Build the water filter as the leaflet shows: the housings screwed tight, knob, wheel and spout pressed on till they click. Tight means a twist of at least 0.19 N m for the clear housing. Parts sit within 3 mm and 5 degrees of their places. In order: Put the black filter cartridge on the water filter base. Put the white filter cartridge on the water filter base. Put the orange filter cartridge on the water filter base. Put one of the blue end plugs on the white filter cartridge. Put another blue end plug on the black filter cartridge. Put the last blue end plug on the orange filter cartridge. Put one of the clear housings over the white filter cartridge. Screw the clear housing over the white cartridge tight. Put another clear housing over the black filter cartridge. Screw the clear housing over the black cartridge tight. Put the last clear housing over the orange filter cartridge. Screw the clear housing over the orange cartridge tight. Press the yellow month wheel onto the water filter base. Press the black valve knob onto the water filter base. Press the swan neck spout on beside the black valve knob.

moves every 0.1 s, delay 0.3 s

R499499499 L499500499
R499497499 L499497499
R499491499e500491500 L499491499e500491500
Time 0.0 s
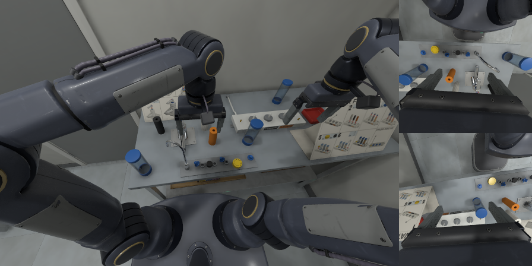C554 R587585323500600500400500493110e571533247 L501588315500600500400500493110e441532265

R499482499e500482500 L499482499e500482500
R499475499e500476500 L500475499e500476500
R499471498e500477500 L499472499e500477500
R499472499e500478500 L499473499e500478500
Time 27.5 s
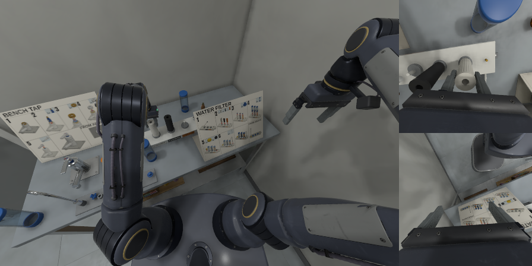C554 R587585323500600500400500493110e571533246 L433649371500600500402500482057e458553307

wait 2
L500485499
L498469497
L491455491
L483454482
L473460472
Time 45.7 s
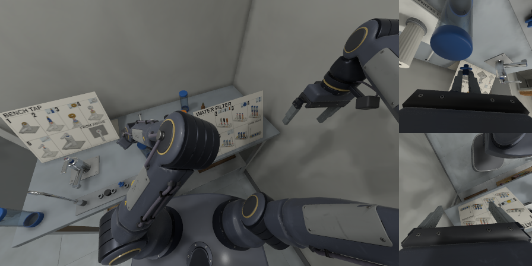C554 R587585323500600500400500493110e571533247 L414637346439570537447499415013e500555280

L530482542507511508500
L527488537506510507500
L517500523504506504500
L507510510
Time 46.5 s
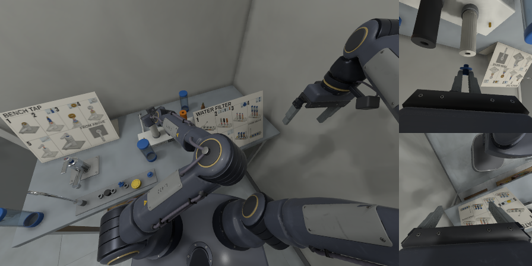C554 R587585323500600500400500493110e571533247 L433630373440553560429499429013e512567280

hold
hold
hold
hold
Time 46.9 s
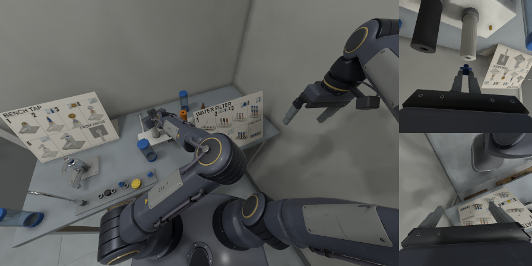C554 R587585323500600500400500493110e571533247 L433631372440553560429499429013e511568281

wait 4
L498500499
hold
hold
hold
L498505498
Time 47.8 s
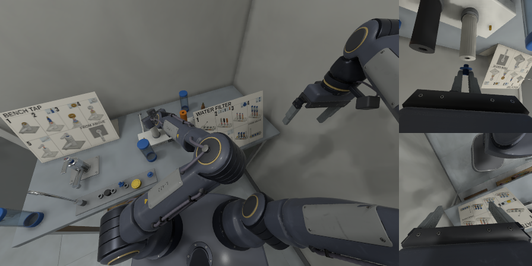C554 R587585323500600500400500493110e571533247 L432631372440553560429499429013e511567281

L498510497500502499500
L498510498500508499500
L499507499500515499500
L499505499500519500500
L500503499500520500500
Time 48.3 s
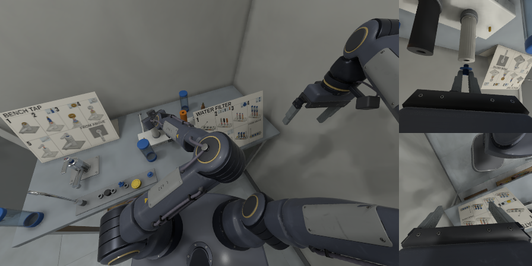C554 R587586323500600500400500493110e571533247 L432634372441554561428500431013e509565282

L500502499500520500500
L500503499500519499500
L500502499499512499500
L499502499
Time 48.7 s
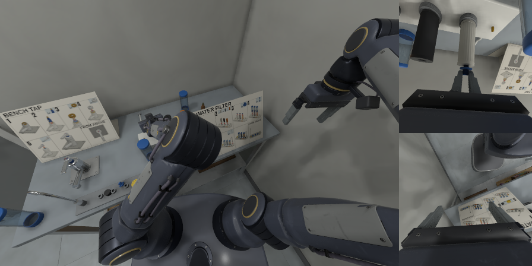C554 R587585323500600500400500493110e571533247 L432635372459553574412499452013e487548284

L499501499499501500500
hold
hold
L498505500
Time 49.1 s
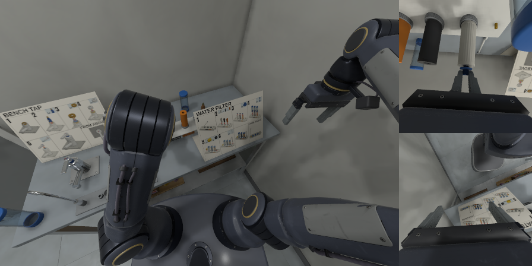C554 R587585323500600500400500493110e571533247 L433636372470554579406500465013e477543285

L498510501498499499500
L498513501497499499500
L498512500496499499500
L498512499496500499500
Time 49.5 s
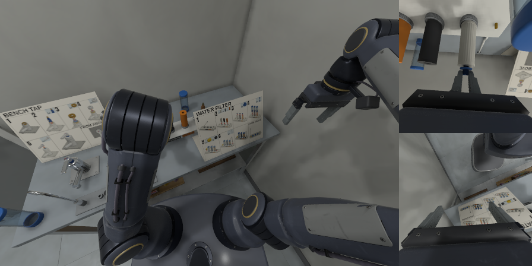C554 R587585323500600500400500493110e571533247 L432637373471554579406500465013e476544287

L498511499
L498506498498500500500
L499500496500499501500
L499499497
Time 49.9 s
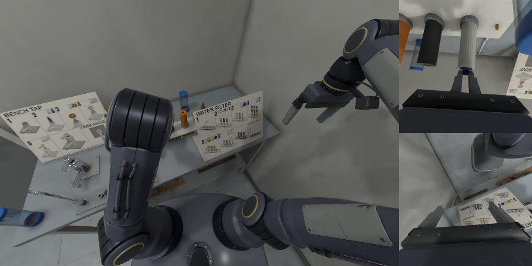C554 R587586323500600500400500493110e571533248 L432637374471554579406501465013e476544288

hold
hold
L498499498500500500500
hold
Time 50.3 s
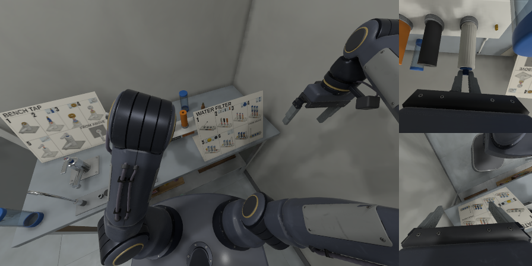C554 R587585323500600500400500493110e571533247 L433637372470554579406500465013e477544286

L499499498
L499499498500500500518
hold
hold
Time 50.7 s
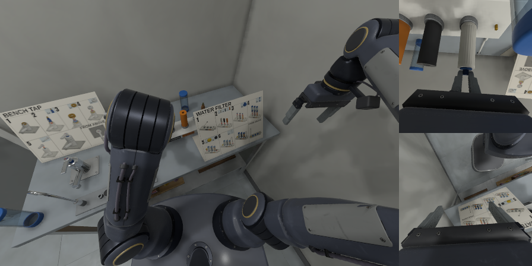C554 R587585323500600500400500493110e571533247 L432637372470554579406500465013e477544286

hold
hold
hold
hold
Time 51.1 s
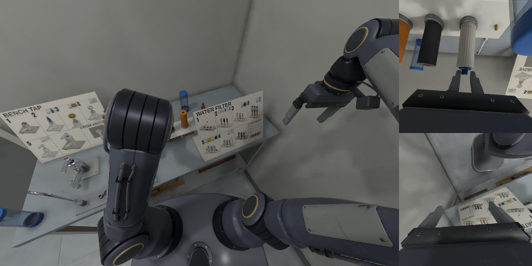C554 R587585323500600500400500493110e571533247 L432637372471554579406500465031e477543286

hold
L499486498499500499500
L497473494498500498500
L492471483494500494500
L487481472490500489500
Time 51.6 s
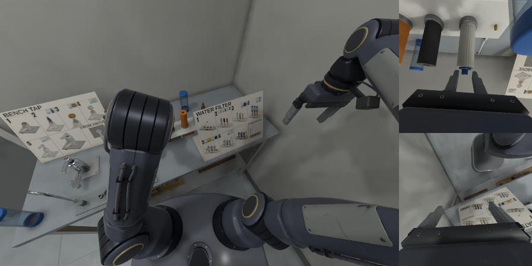C554 R587585323500600500400500493110e571533246 L432633372471555578406501465031e476542284

L484492466488500485500
L484501466488499485500
L484506466487497485500
L485507466487496485500
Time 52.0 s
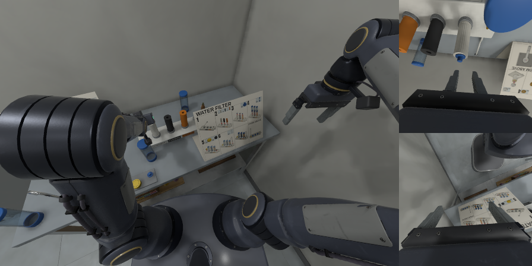C554 R587585323500600500400500493110e572533247 L427627361481569570407511464031e457532268

L486507467487494485500
L486507468488493486500
L487509469488493486500
L487510469487492486500
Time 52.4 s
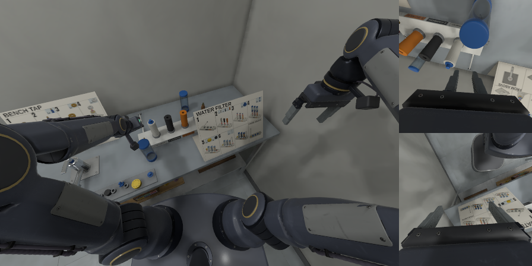C554 R587585323500600500400500493110e572533247 L422630349492581557412521457031e437531257

L487512469486491486500
L487513469486491486500
L488514470486490486500
L488515470486490487500
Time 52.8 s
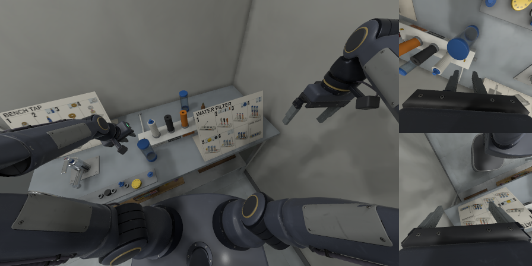C554 R587585323500600500400500493110e572533247 L417634337503591541423529443031e428532252

L488517470486490488500
L488518471486491488500
L488519471484491488500
L489519471484491489503
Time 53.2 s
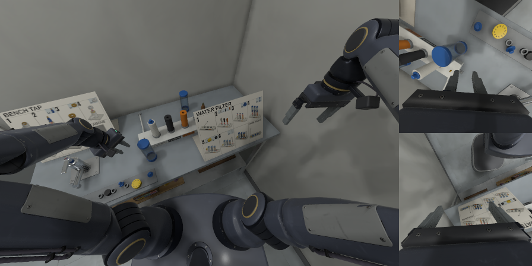C554 R587585323500600500400500493110e572533247 L412640325516596525438529428031e429533258

L489519471484491490500
L488520470484492489500
L488520471483493490500
L488520471483494490500
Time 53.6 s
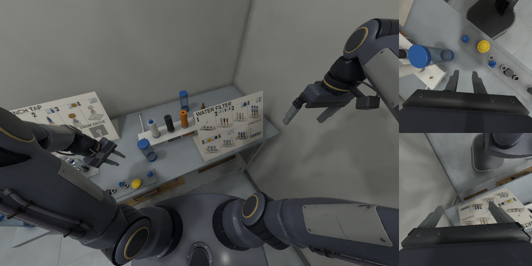C554 R587585323500600500400500493110e572533247 L407648314530595506452521415031e430536274

L489522472484495491500
L490525473486496492500
L493524482491498495500
L497520492496499498500
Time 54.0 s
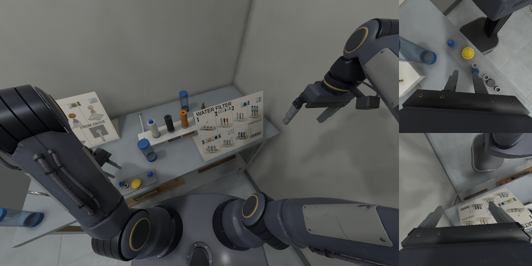C554 R587585323500600500400500493110e572533247 L402657302544589488462506408034e425545291

L499512498499500500500
L500507499
hold
L501501500
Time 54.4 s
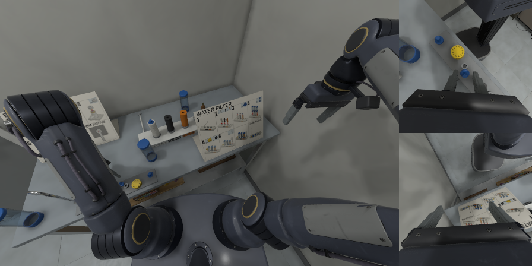C554 R587585323500600500400500493110e572533247 L401665298548586481464500407034e420553299

hold
hold
hold
hold
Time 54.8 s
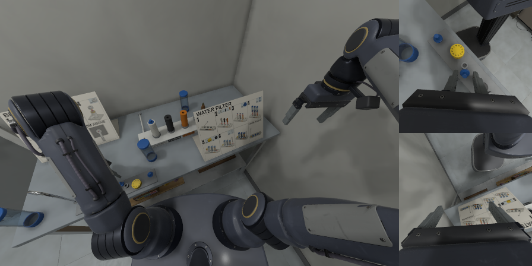C554 R587585323500600500400500493110e572533247 L401666298548586481464500407034e419554300

hold
hold
L501500499
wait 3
L500510499e498509509
L500521499
L500523499
L499517498500500500466
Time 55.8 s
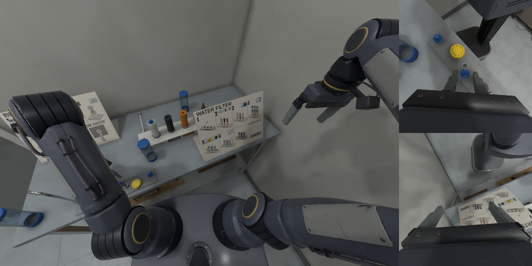C554 R587585323500600500400500493110e572533247 L401667298548586481464500407034e419555301

L500509499
L500504499
hold
hold
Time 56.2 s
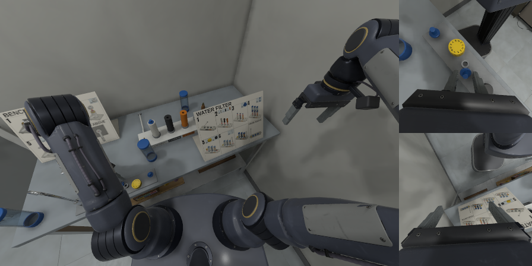C554 R587585323500600500400500493110e572533247 L401675298548586481464500407034e417560305

hold
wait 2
L501485500
L502468501501501501500
L505453506501502502500
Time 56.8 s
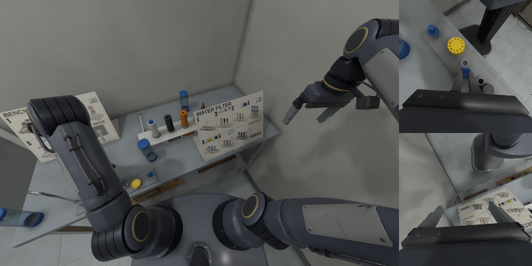C554 R587585323500600500400500493110e572533247 L401675298548586481464500407013e416560305

L509448511501504503500e530465471
L514450520502506505500e534468470
L518454527503508507500
L523460534504510508500
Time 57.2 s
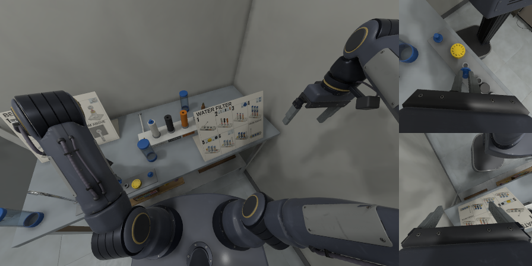C554 R587585323500600500400500493110e572533247 L402662300546587481462500407013e425548296

L525465538505512509500
L527469541506512510500
L527472542506512510500
L529474543507512509500e527495494
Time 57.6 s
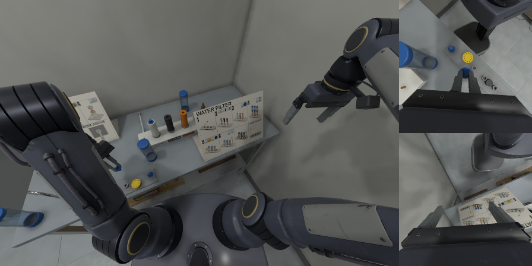C554 R587585323500600500400500493110e572533247 L410644312534592480451500413013e437538284

L529475544507513509500
L529478544508512509500
L530480546509513508500
L531483547509513508500
